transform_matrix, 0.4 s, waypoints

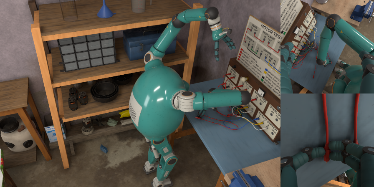R 303 -73 0, -17 13 -98, -80 -60 6, 5, tips 0 -12 129, 12 10 129, -12 11 130. L 283 -174 612, 26 -46 -85, -93 -34 -11, 126, tips 0 75 145, 12 -74 147, -12 -74 147. Base. Camera -621 -1097 1350, 29 70 -66, 92 -38 0
right matrix: 0.577 -0.798 -0.174 0.303 -0.791 -0.599 0.128 -0.073 -0.206 0.064 -0.976 0.000; gripper: 0.005; thumb: 0.000 -0.012 0.129; index: 0.012 0.010 0.129; middle: -0.012 0.011 0.130
left matrix: 0.239 -0.935 0.263 0.283 -0.824 -0.338 -0.455 -0.174 0.514 -0.108 -0.851 0.612; gripper: 0.126; thumb: 0.000 0.075 0.145; index: 0.012 -0.074 0.147; middle: -0.012 -0.074 0.147
base: 0.000 0.000 0.000

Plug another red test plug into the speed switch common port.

right matrix: 0.521 -0.838 -0.163 0.305 -0.828 -0.542 0.144 -0.076 -0.209 0.060 -0.976 0.053; gripper: 0.000; thumb: 0.000 0.000 0.122; index: 0.012 0.001 0.125; middle: -0.012 -0.001 0.125
